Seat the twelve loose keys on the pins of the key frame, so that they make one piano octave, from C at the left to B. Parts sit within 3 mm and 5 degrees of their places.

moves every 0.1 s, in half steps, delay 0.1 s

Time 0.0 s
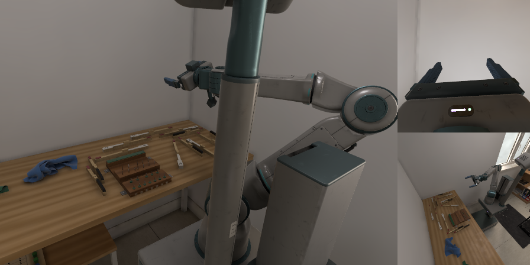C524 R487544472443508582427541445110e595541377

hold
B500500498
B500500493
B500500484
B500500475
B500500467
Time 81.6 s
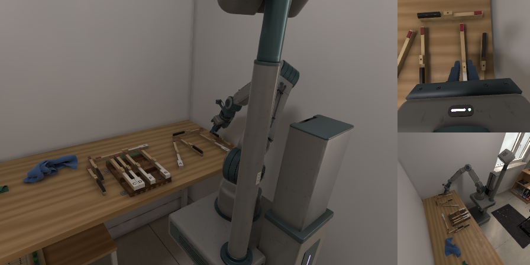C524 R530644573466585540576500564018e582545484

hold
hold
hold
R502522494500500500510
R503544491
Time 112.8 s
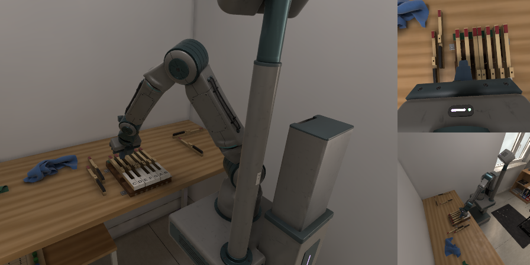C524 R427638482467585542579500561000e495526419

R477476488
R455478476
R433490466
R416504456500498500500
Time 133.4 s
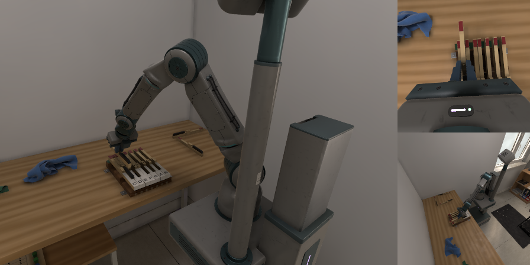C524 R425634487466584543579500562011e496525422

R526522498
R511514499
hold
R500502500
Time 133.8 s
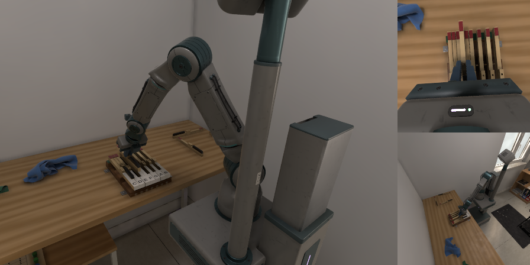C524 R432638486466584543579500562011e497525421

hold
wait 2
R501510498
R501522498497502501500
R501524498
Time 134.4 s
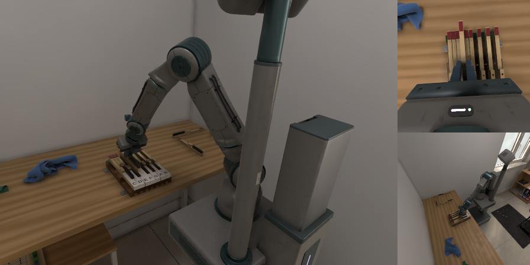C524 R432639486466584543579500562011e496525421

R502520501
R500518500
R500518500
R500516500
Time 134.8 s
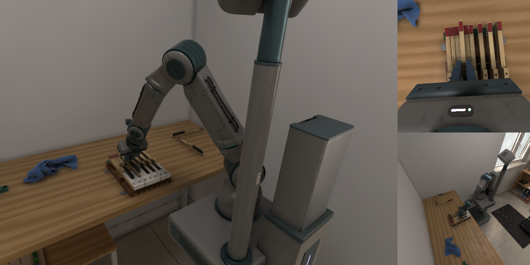C524 R432643486466584543579501561011e493527421

R500516500
R500514500
R500512500
hold
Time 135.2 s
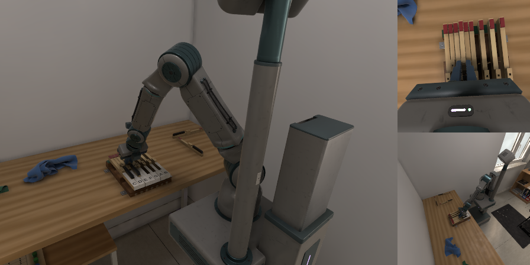C524 R432647486466584543579501561011e491529422

hold
hold
R500500500500500500510
R500500500500500500507
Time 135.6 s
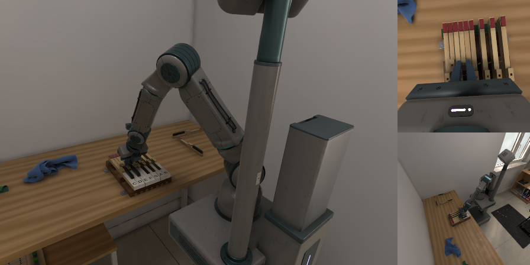C524 R432647486466584543579501561011e490529421

hold
hold
R500486500
R500464500
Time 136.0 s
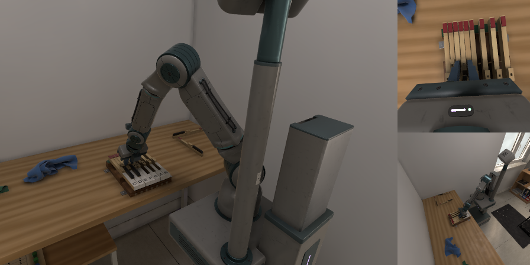C524 R432647486466584543579501561018e490529421

R511446512
R531444534
R551456556
R565472569
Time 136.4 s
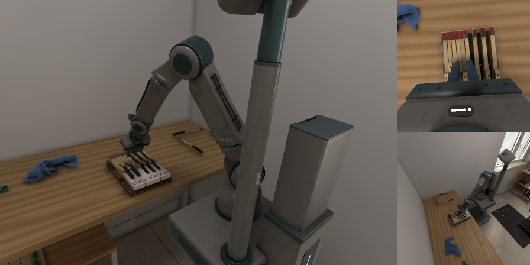C524 R436637490466584543579501561018e498524424

R573484576
R575492578498500499500
R575496578
R573498578
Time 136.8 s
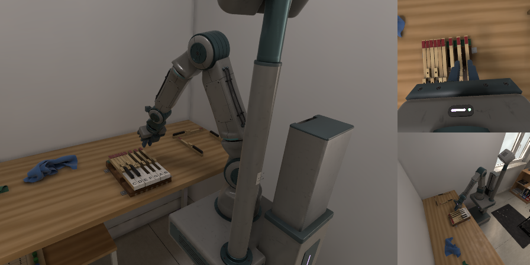C524 R451634506466584542579501561018e510520437

R573500578501500498500e549498559
R573500578e549502555
R573500576498500499500e553504556
R573498576498500499500e557506556
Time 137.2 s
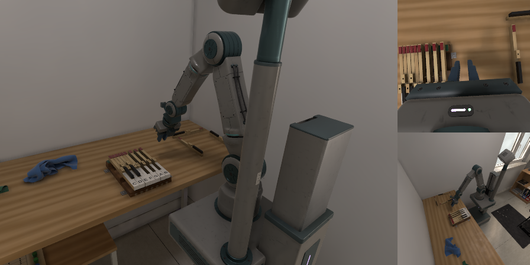C524 R466634522467585542579500561018e520519450

R573500578
R575502578
R578504582
R580508582
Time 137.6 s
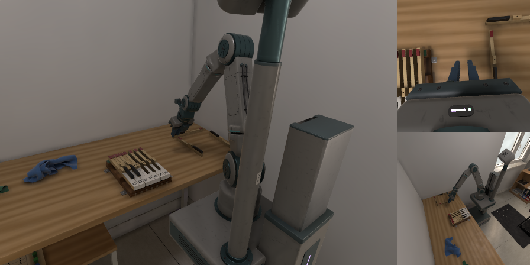C524 R481634538467585541579500562018e532521461

R576516579
R565528569501500498500
R549536553
R528540531
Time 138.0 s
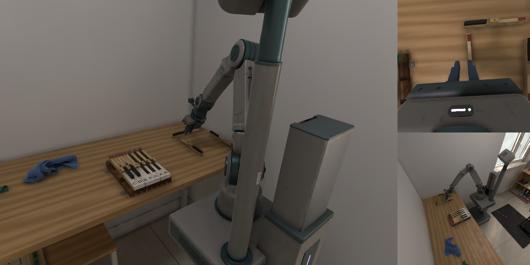C524 R495639553468586541579500562018e544527473

R513534513500500500500
R504522501
R500508500
hold
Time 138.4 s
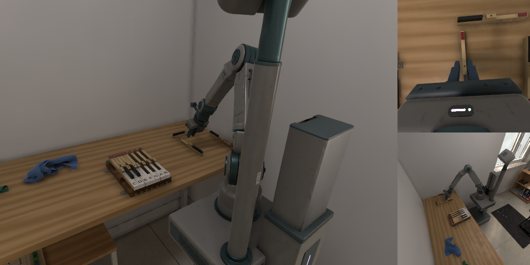C524 R498645556468586541579500562018e547531479

hold
hold
R501522496500502500510
R504544495
R502550494
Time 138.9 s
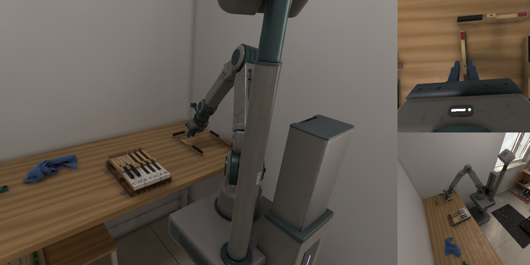C524 R498646556468585541579500561025e546532480

R503540499
R501528498
R500522500
hold
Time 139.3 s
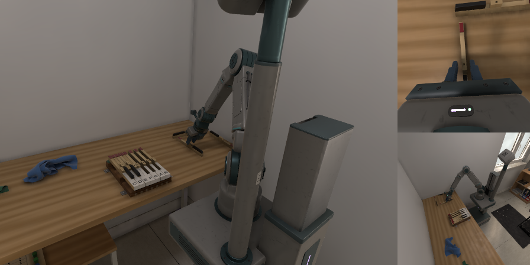C524 R498655555468586541579500561028e546536485

hold
hold
R500500500
R500500500500500500472
hold
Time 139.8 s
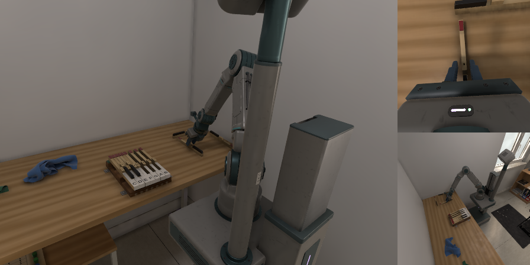C524 R498656555468586541579500561028e545536486

hold
hold
R500496500
R500474500
R499448497
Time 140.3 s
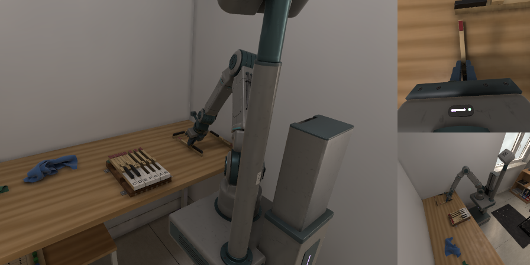C524 R498656555468586541579500561011e545536486

R491424489
R480416478
R460426457
R442444436
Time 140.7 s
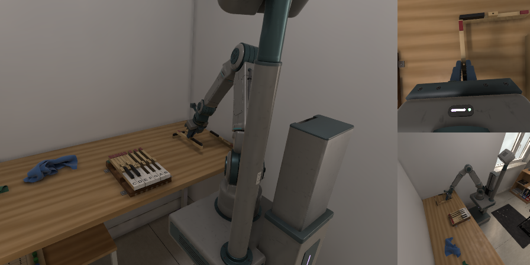C524 R496642553468585541579500561011e545529476

R429466425
R426480420
R424492419
R423496416
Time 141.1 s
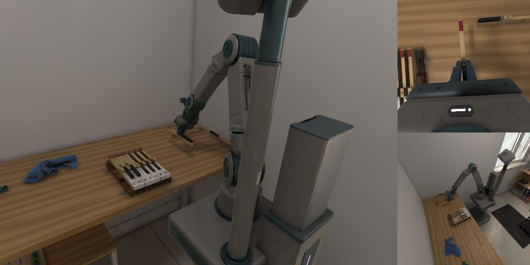C524 R483634539468585541579500561011e535521462

R423500416
R422500418e446494443
R424500419e449496444
R426500420e451498445
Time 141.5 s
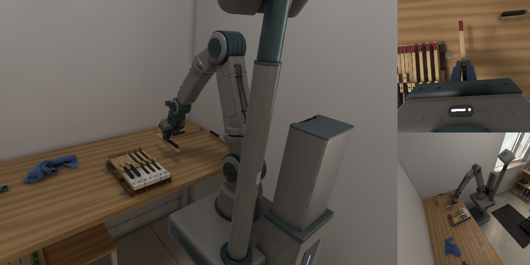C524 R467633521468585541579500561011e523519450

R423502416e451500445
R420504413e450504443
R424506419e451508445
R436510429
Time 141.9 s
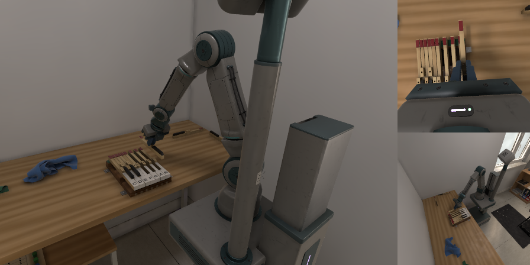C524 R451634504468585541579500561011e513519438

R454516448500498500500
R469518468
R484514484
hold
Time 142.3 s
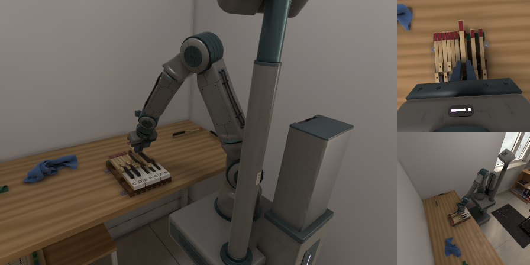C524 R441637493468585541579500562011e504521430

R501502498
R502502501
hold
hold
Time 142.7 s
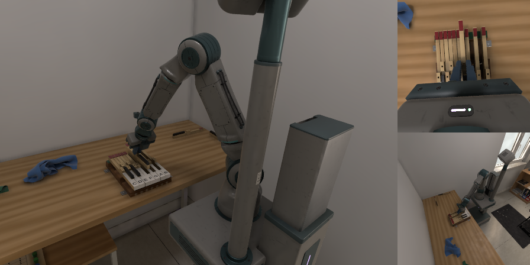C524 R440638492468585541579500562011e503522430

hold
R500512500
R499524502500502500500
R499526502
R500520500
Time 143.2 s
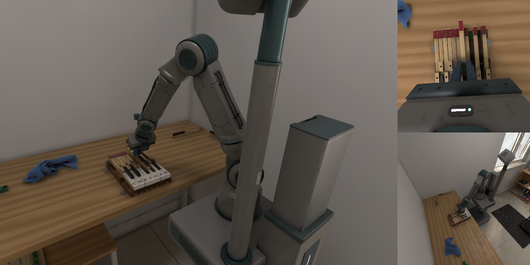C524 R440640493468585541579500561011e501523429

R502516501
R502518501
R500518500
R500516500
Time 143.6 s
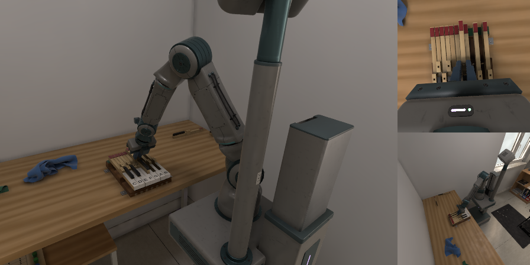C524 R440644493468585541579500561011e497525429

R500512500
R500512500
hold
hold
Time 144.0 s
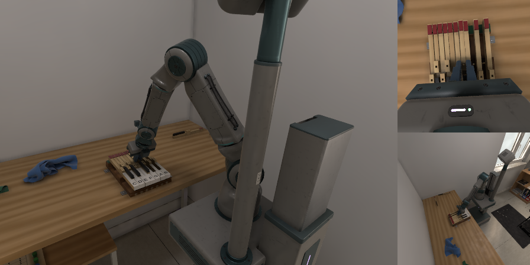C524 R440647493468585541579500561011e494527429

hold
R500500500500500500510
R500500500500500500507
hold
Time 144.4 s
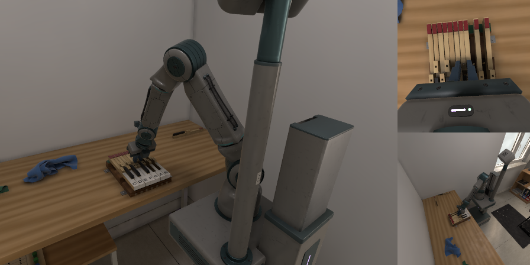C524 R440647493468585542579500561022e494527429

hold
R502486501
R500462500
R509444518499502502500
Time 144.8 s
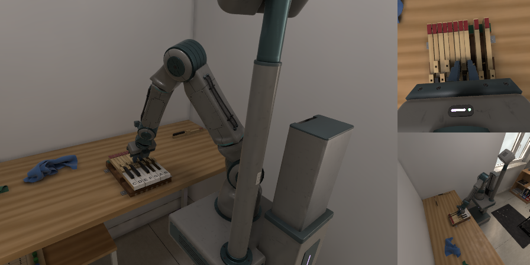C524 R440647493468585542579500561018e495526429

R522444548499508502500
R533456575500518500500
R540474588500530500500
R543488591500536500500
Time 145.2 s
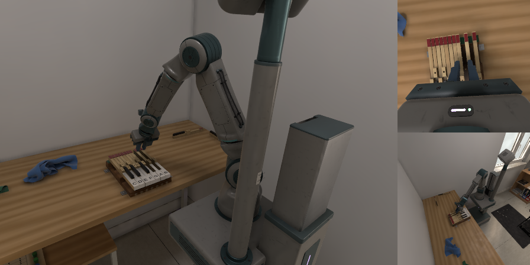C524 R444636501470585543583500556018e505522434

R545494591502540501500
R545496591502540501500
R543498589503540499500
R545500590503540499500
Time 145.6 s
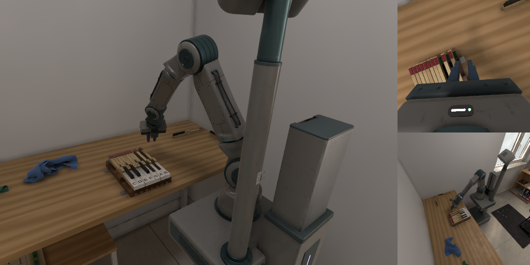C524 R453634520483585550595501532018e501524439

R543500589502540501500
R544500587502538501500
R544500587503538499500
R544500587503540499500
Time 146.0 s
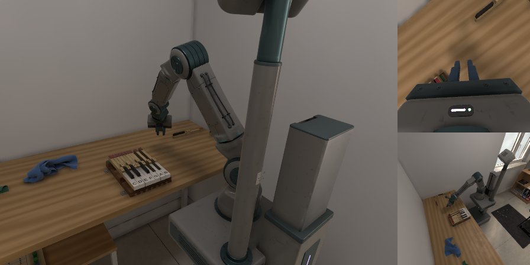C524 R462634539498584554600500503018e495529446

R544500587502540501500
R544500587502538501500
R545500585503538499500
R543500585503540499500
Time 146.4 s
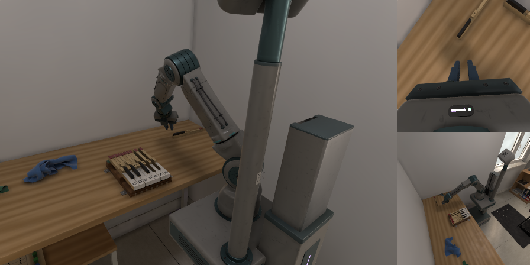C524 R472634557514584553597500475018e489537456

R543500585503540499500
R545500585503538499500e493558570
R545502583503538499500
R545506585503540499500
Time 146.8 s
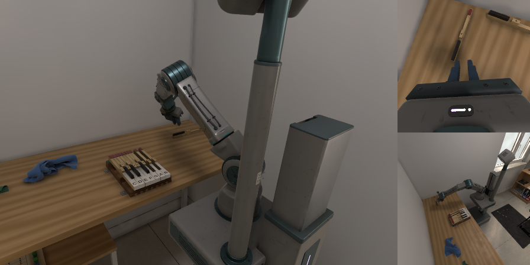C524 R480634575529583548586500449018e485549470

R544510587503540499500
R545520585502536501500
R543530578500528500500
R530538559500518500500
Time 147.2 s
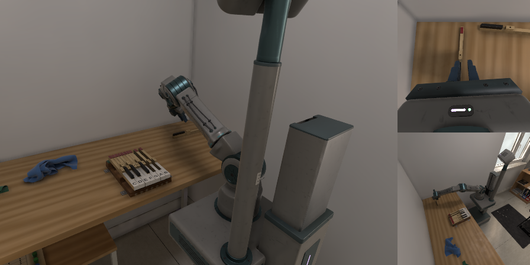C524 R490636592542582539568500427018e487567487

R514542532502508501500
R504532512
R499516502
hold
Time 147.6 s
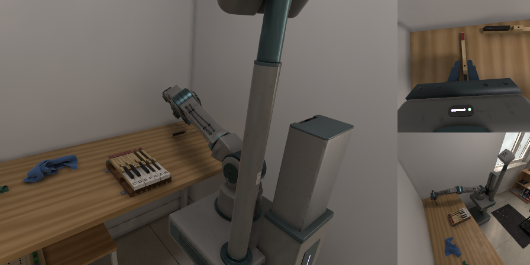C524 R494644601545582535561500421018e491580497

hold
hold
hold
R502522501501502498510
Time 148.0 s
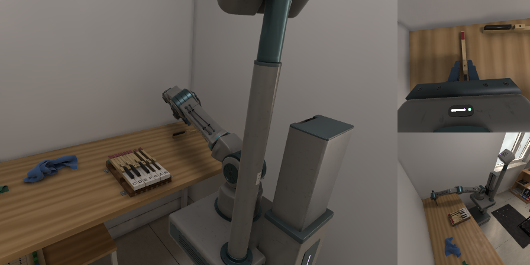C524 R494645600545582535562500421018e491580497

R504542501
R504548501
R504536501
R503526499
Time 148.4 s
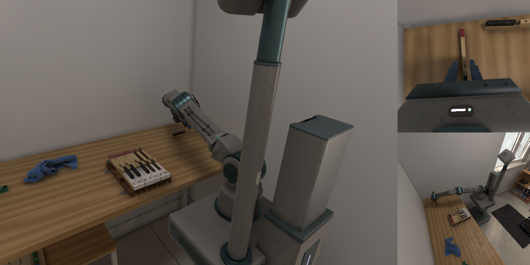C524 R494651601546582535561500421028e490583498

R500522500
R498512499
hold
hold
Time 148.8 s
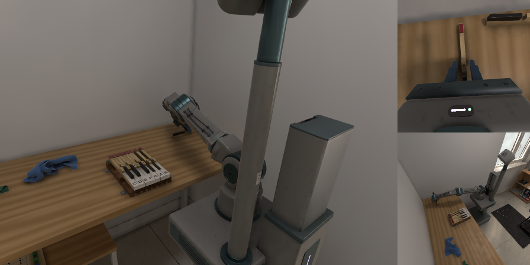C524 R494656601546582535561500421028e490586498

hold
hold
R500500500500500500472
hold
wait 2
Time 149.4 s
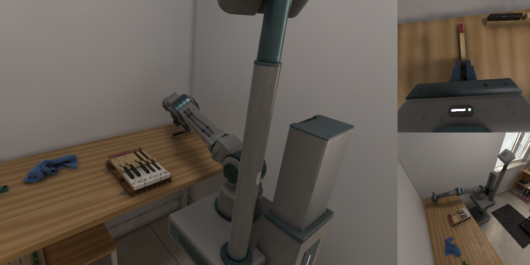C524 R494656601546582535561500421011e490586498

R500486500
R500464500
R498438495
R494420485500498500500
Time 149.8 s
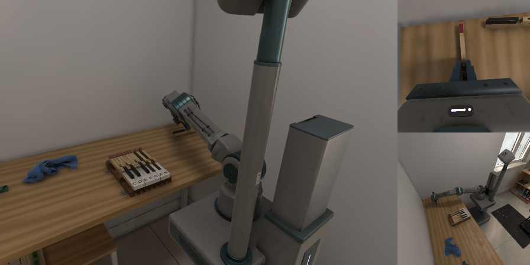C524 R494651601546582535561500421011e490584498

R485418465500490500500
R473432442500478500500
R465454429499468497500
R463470424499464497500
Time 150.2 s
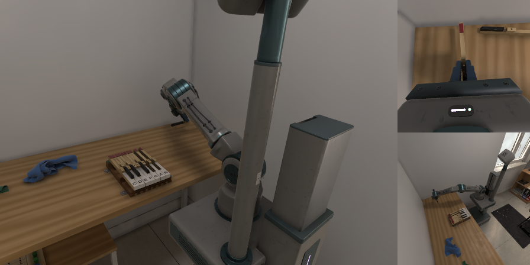C524 R490636592542582540569500428011e488568489

R463484424498464499500
R463490424500464500500
R463496424500464500500
R463498424500462500500
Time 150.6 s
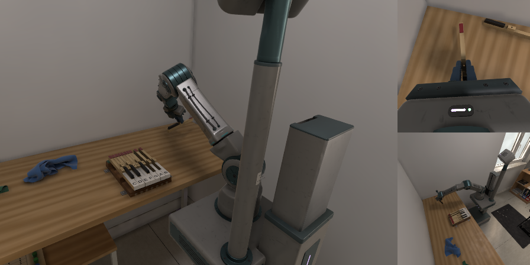C524 R483633576530581550586500449011e486550471

R463498424498462499500
R463498424498462499500
R463500424500464500500
R463500422500464500500
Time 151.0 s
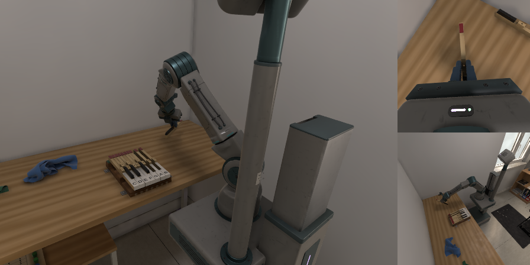C524 R475633560516581556597499474011e488539458

R462500421500464500500
R462498421498462499500
R462498421498462499500
R463498422499462502500
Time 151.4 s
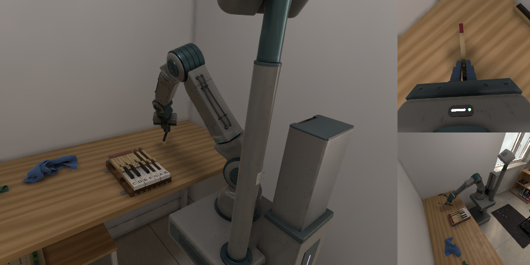C524 R467633544500582558600499501011e493531447

R463500422499462502500
R462500419500464500500
R462500419500464500500
R462500419498462499500
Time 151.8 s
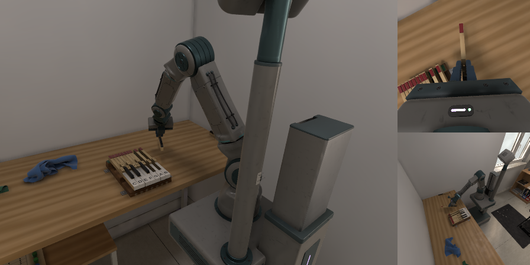C524 R459633527485581556596499528011e499525439

R465500418498462499500
R462502415500462500500
R460506412500466500500
R463512416500474500500
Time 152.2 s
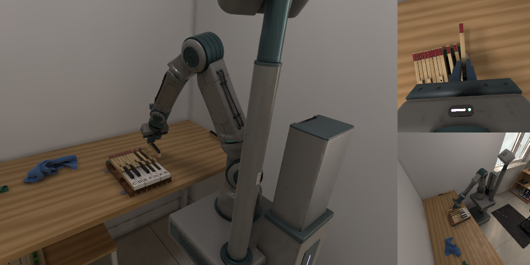C524 R451633509470582550585499553011e505521433

R473516431500484500500
R482522454500492500500
R491520478
R496512492
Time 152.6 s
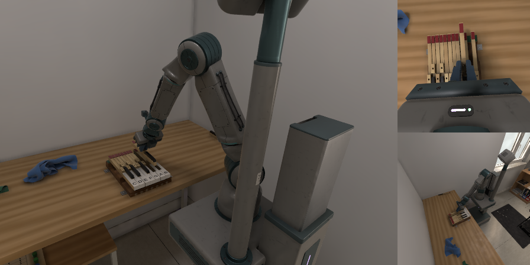C524 R446637497465582546579499561011e504522426

R499504497
hold
hold
hold
R499506504497498501500
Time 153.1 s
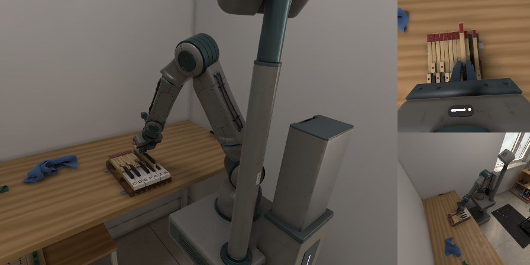C524 R446638496465582546579499561011e502522425

R496514507495498502500
R496516505
R497514501
R501516498
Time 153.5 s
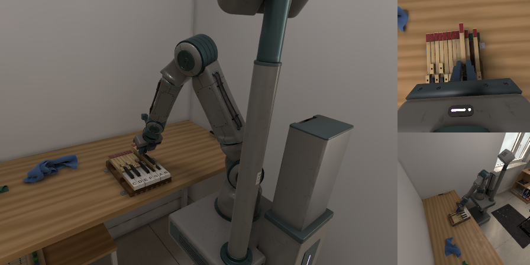C524 R445640497464582544579501562011e501523429

R502518501
R500518500
R500516500
R500516500
